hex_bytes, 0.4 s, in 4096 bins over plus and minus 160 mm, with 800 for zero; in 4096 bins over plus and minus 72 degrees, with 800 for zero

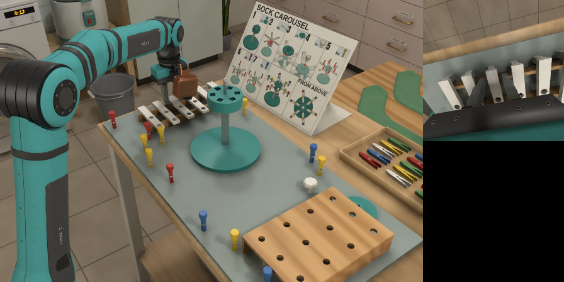R -146 751 1219, 0 100 0, 83 0 55, 37. Camera 807, -2 61 79, 100 3 0

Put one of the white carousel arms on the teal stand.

8077FA803800800800FFF
